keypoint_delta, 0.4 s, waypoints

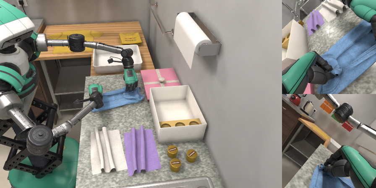R -279 858 1022, -12 86 50, -21 -52 83, 0, tips 15 40 126, 22 53 127, 2 47 124, -13 47 122, -28 49 109. L -76 849 1068, -5 98 18, -25 -19 95, 0, tips 15 -39 125, 22 -50 126, 4 -50 126, -12 -47 121, -27 -49 110. Base. Camera 890, 0 64 77, 100 0 0

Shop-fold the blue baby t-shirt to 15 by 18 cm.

R502506493496497507497496506t506548470i496471485m503491494r500500500l500501500 L502507491501499505501500505t507453470i495527485m500513493r500500500l500500500 B500500500
